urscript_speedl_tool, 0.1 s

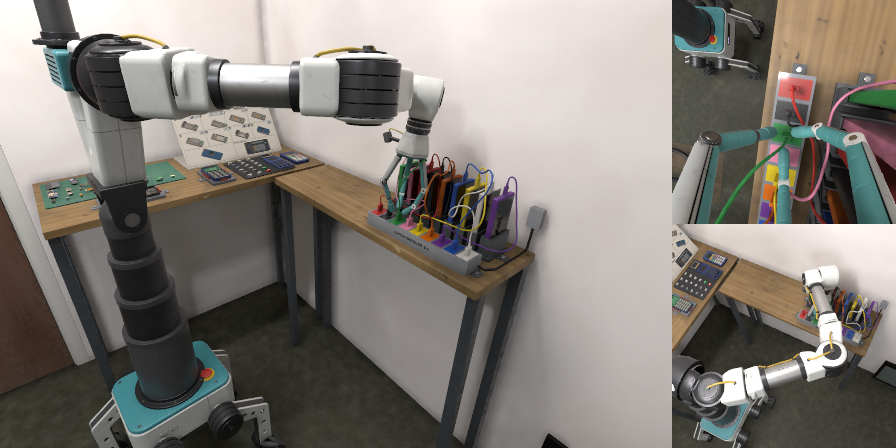R 168 434 910, -15 99 -4, 94 15 29, 23, tips 0 -17 200, 15 9 199, -17 10 199. Base. Camera 1358, 0 47 88, 100 0 0

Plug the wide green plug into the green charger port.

speedl(in_tool([0.010, -0.016, -0.097, 0.00, 0.00, 0.00]), a=5)
rq_move(221)
set_thumb([0.000, 0.000, 0.000])
set_index([0.000, 0.000, 0.000])
set_middle([0.000, 0.000, 0.000])
set_base([0.000, 0.000, 0.00])
